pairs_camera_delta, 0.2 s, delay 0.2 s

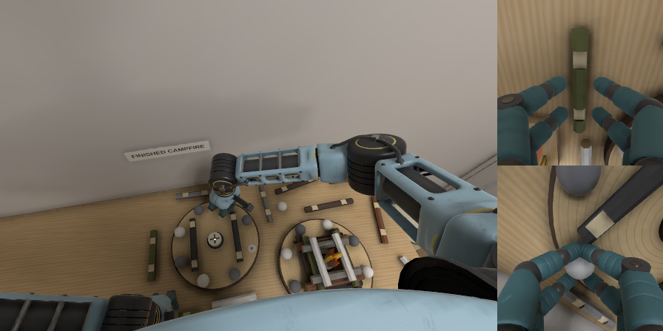R -74 124 713, -8 49 87, -56 69 -45, 0, tips 19 -4 129, 19 5 129, -19 11 131, -19 -12 131. L -195 368 545, 0 55 84, -15 -83 54, 26, tips 18 21 131, 19 -21 131, -19 -21 131, -19 21 131. Base. Camera 1462, 0 -55 -84

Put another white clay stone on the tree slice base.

R: position x=+0 y=-3 z=-2 rotation rx=+0.1 ry=+0.0 rz=+0.0 grip=+33 thumb thumb_x=-1 thumb_y=-21 thumb_z=+1 index index_x=+0 index_y=+21 index_z=+1 middle middle_x=+0 middle_y=+11 middle_z=+0 ring ring_x=+0 ring_y=-10 ring_z=+0 | L: position x=+0 y=+0 z=+0 rotation rx=+0.0 ry=+0.0 rz=+0.0 grip=-1 thumb thumb_x=+0 thumb_y=+0 thumb_z=+0 index index_x=+0 index_y=-1 index_z=+0 middle middle_x=+0 middle_y=+0 middle_z=+0 ring ring_x=+0 ring_y=+0 ring_z=+0 | base forward=+0 left=+0 turn_left=+0.0
